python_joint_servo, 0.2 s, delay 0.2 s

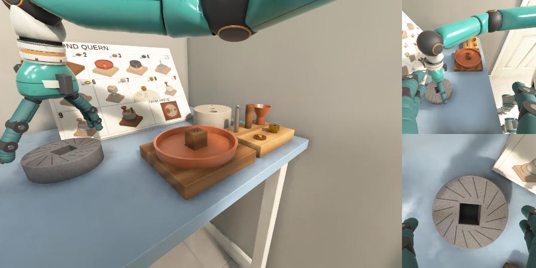R joints 98 23 -61 60 73 -84 105, 610 32 864, 13 12 -98, 65 -76 0, 126, tips 0 -84 140, 12 83 141, -12 83 141. L joints 66 62 -3 109 -65 86 -116, 454 143 1131, 7 -83 -56, -100 -8 0, 126, tips 0 75 145, 12 -74 147, -12 -74 147. Torso joints 431. Base. Head -31 22. Camera 182 -48 1003, 80 -48 -37, -51 -86 0
right.servo_j([1.707, 0.399, -1.071, 1.053, 1.270, -1.469, 1.830])
right.gripper.move(0.126)
right.move_thumb(0.000, -0.084, 0.140)
right.move_index(0.012, 0.083, 0.141)
right.move_middle(-0.012, 0.083, 0.141)
left.servo_j([1.156, 1.081, -0.053, 1.895, -1.130, 1.495, -2.020])
left.gripper.move(0.126)
left.move_thumb(0.000, 0.075, 0.145)
left.move_index(0.012, -0.074, 0.147)
left.move_middle(-0.012, -0.074, 0.147)
torso.move(0.431)
base.move(0.000, 0.000, 0.000)
head.move(-0.540, 0.382)

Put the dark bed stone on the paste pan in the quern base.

right.servo_j([1.680, 0.388, -1.083, 1.044, 1.243, -1.438, 1.828])
right.move_index(0.012, 0.083, 0.142)
